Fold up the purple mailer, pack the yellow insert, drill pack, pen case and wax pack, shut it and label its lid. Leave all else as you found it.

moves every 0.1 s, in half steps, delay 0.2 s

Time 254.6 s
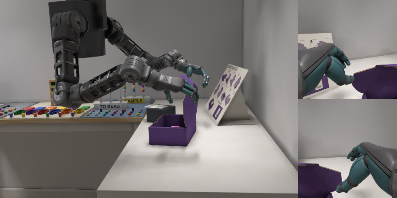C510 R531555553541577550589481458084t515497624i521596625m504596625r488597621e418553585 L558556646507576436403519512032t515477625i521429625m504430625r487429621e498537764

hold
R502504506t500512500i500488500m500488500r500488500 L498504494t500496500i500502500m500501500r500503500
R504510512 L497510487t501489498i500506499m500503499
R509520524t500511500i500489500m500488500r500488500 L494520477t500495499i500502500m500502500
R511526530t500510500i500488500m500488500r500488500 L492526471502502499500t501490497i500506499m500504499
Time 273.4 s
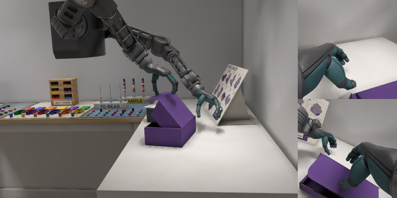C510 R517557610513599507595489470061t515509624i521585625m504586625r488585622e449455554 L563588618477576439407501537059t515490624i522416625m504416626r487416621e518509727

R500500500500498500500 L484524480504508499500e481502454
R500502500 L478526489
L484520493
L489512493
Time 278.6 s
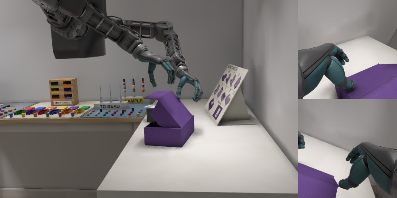C510 R513543579519598494587480455061t514509624i521585625m504586625r488585622e419458545 L541565619471579446412500547059t514490625i522416625m504416626r487416621e523490738

R475516472500512503500e441594491 Lt501501499
R480522491502508503500e458602498
R489526509505502503500e468608505
R497528528508498504500e482610509
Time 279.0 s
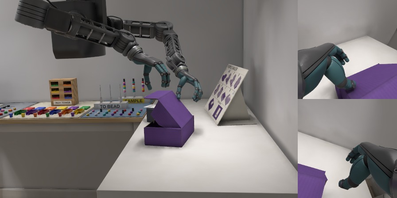C510 R508545570518598492582481447061t514509624i521585625m504586625r488585622e405474542 L541566619471579446412500547059t515490624i522416625m504416626r487416621e523490738

R506526546508494504500e498612514
R513522561508490504500e512608518
R518516570508486504500e527600524 Lt501502501
R521510578508482504500
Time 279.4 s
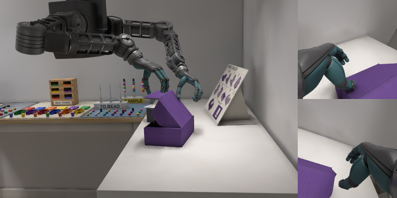C510 R508550577515599497584486447061t514509624i521585625m504586625r488585622e401496543 L541566619471579446412500547059t515490624i522416625m504416626r487416621e523490738

R522504579507480502500
R524498578506480501500
R522494572503480500500
R518492565502482499500 Lt500501500
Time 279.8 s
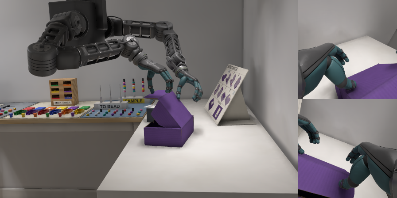C510 R512552592513599504590490458061t514509624i521585625m504586625r488585622e407514548 L541566619471579446412500547060t516491624i522416625m504416626r487416621e523490738

R514492553502486499500
R510492541502488499500
R506494526
R503498513500496500500 Lt499501500
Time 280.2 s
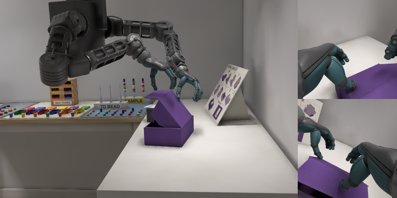C510 R516550605513599506594489468061t514509624i521585625m504586625r488585622e415524553 L541566619471579446412500547060t516491624i522416625m504416626r487416621e523490738

hold
hold
hold
R497508502
R494518505500502500500 Lt499501500
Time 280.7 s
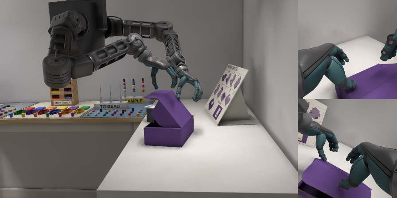C510 R517549607513599507595489471061t514509624i521585625m504586625r488585622e417526554 L541566619471579446412500547059t515490624i522416625m504416626r487416621e523490738

R488530510501504502500
R487538513501504502500
R487536513500504500500 L500500500
R492526509 L503500500500498500500
